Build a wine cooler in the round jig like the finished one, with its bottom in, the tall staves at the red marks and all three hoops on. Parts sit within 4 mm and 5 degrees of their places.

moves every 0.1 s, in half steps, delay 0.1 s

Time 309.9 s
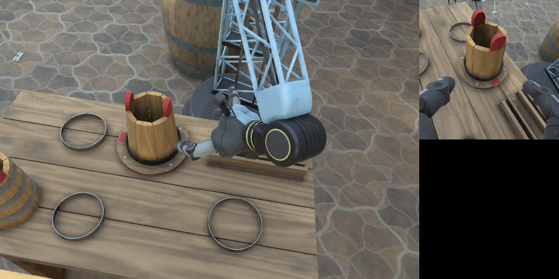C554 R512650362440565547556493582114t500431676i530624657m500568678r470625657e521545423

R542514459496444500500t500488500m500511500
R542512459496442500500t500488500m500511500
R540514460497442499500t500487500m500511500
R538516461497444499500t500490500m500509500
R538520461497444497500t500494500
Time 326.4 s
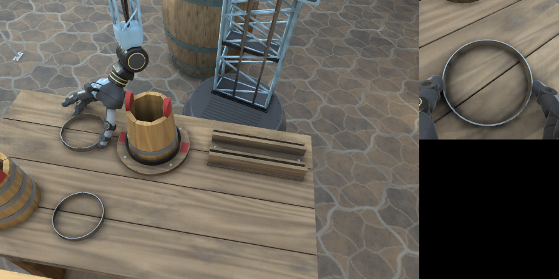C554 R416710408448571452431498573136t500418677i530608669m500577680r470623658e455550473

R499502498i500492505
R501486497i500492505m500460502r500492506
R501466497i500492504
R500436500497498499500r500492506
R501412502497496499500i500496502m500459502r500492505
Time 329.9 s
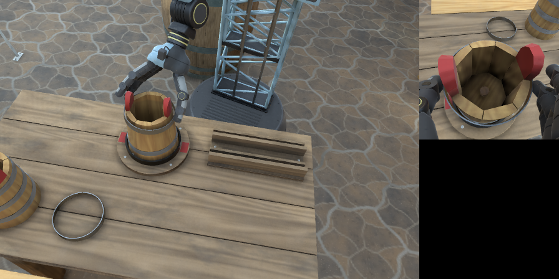C554 R473674401467568435408493539136t500418677i530594676m500577680r470594676e478516470

R500538500
R502526499
R502518499
R502516499
R500516500
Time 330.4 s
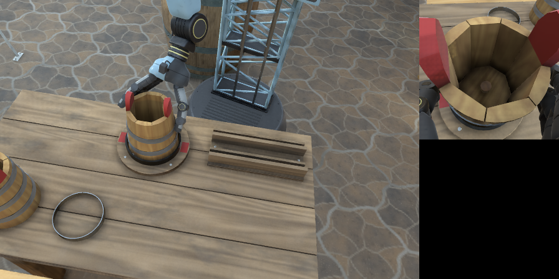C554 R473683401467568435408493539136t500418677i530594676m500577680r470594676e474524467

R500516500
R500512500
hold
hold
R499508498t500513503m500479503
R499504498t500499500m500499500
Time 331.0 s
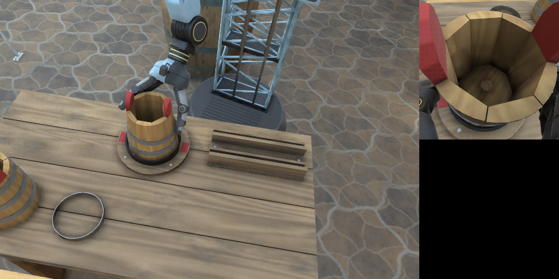C554 R473684401467568434408493539137t500418677i530594676m500578679r470594676e473525466

R500504500m500500501
R500504500500500500500m500500501
Rt500500501m500500501
Rt500499500
Rt500495500i500502499m500504500r500502499
Rt500492499i500515492m500508499r500515492
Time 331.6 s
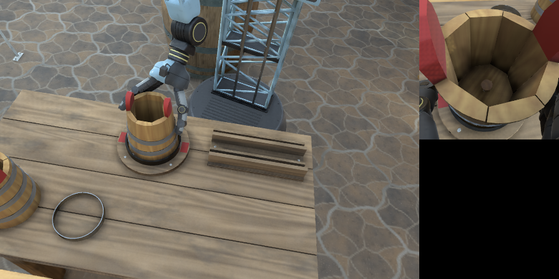C554 R473684401467568435408493539143t500415677i530594676m500582680r470595676e473525466

Ri500517491m500508499r500520489
Ri500516490r500520488
R500498500t500501500i500518487m500500499r500518487
R501484502t500503501m500496501r500511492
R502464504t500508503i500504497m500488504r500501499
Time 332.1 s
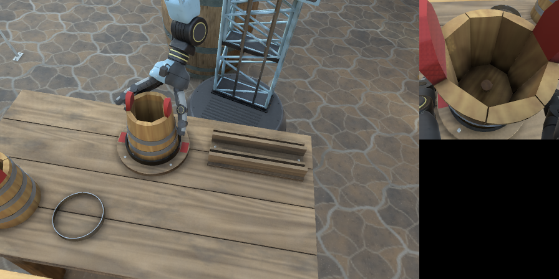C554 R473684401467568435408493539152t500409676i530619661m500589678r470621660e474524467

R502438506t500501500i500503497m500500499r500502498
R503420507t500504501i500500499m500495501r500500499
R502408506t500497499i500503497m500505498r500503498
R500402504
R492398490i500502499
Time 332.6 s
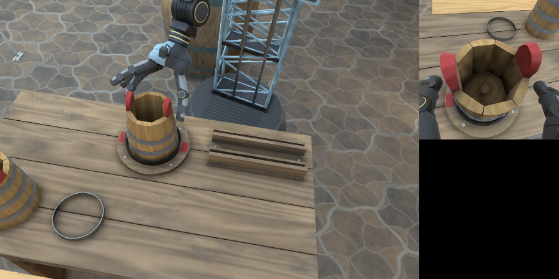C554 R473661402467568435408493539151t500411677i530624657m500586679r470625657e485503479

R476396469t500499499m500502499
R458420439
R440462412
R430498397502506499500
R430518392502514499500
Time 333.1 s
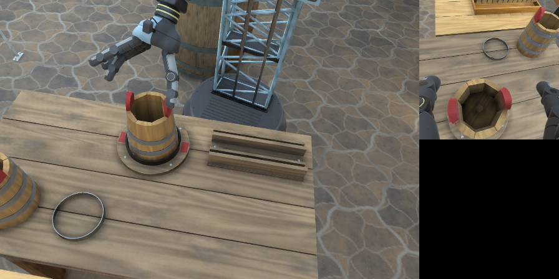C554 R463645387467568435408493540152t500410676i530625657m500588678r470625657e494495482

R436526397501520497500
R438530400503524497500
R438528407503524497500
R447526414502522499500
R448524422502522499500e562552403
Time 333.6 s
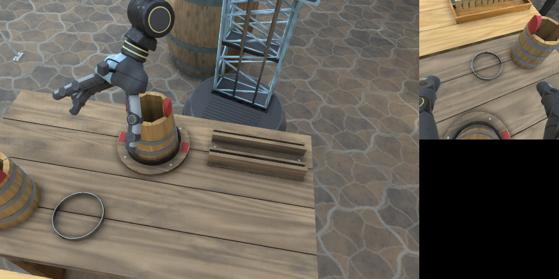C554 R444652358458571444418496557152t500410676i530625657m500588678r470625657e500509458

R453528426502520499500e566558404
R457536433502518499500e567568405
R458542439502518499500e572580406
R465548447502518499500e570586413
R475558460500518500500e567592421
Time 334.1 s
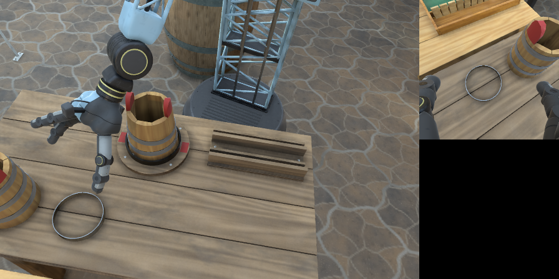C554 R433660341452574452428498569152t500410676i530625657m500588678r470625657e517528434

R479564470500516500500
R482570473500516500500
R487582479500518500500e567616438
R494594490502518499500e552620448
R495598498500516500500e537610463
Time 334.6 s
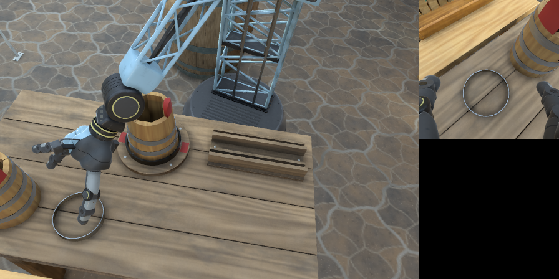C554 R429680333447575460439499579152t500410676i530625657m500588678r470625657e533557417

R498596501500512500500e522600474
R501580502500508500500e508578484
R501558502e501550493
R499534503e497528497
Re497510499
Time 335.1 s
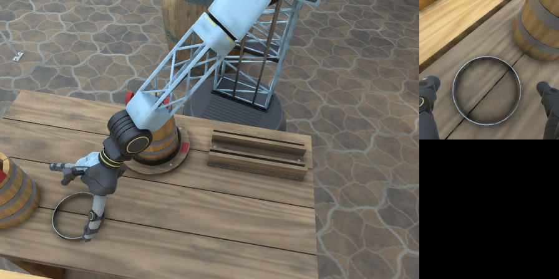C554 R429701332445576465446499584152t500410676i530625657m500588678r470625657e536575412

hold
R500498500
hold
R504510498
R510524498
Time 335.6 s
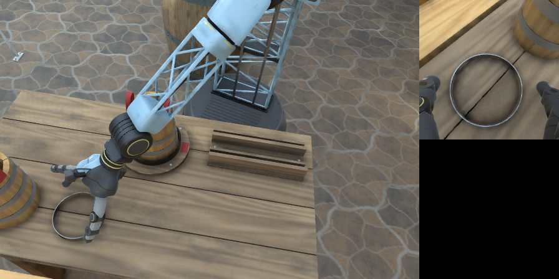C554 R429702333445576465446499584152t500410676i530625657m500588678r470625657e536576412

R513536499500498500500
R506540500
R501528502
hold
R500500500
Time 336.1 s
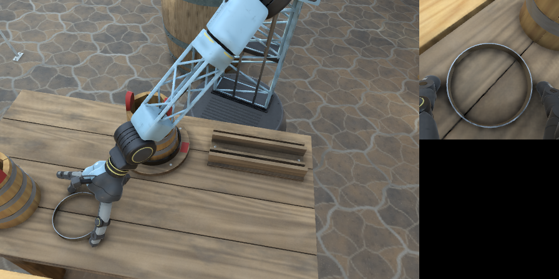C554 R431710332445576464445500584152t500410676i530625657m500588678r470625657e535581412

hold
Rt500501500
Rt500505500m500496500
Rt500508500m500493500
Rt500511500m500491500
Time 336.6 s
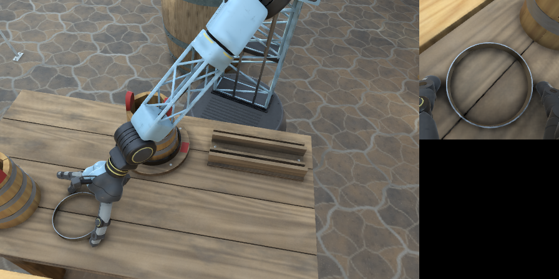C554 R431710332445576464445500584147t500413675i530625657m500583678r470625657e535581412

Rt500512501m500490500
Rt500503502m500496501r500499501
Rt500507503i500497503m500486503r500495504
Rt500517505i500493506m500470504r500493506
Rt500525504i500492506m500461502r500493506
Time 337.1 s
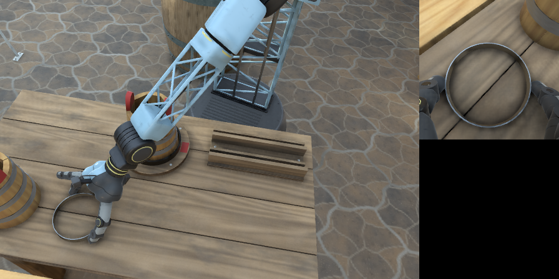C554 R430709332445576464445500583132t500419677i530623658m500575680r470623658e534581412

Ri500492506m500464502r500492506
Rt500528502i500492506m500462500r500492506
Ri500492505m500461500r500492506
R502506499i500492505r500492506
Ri500492505m500460500
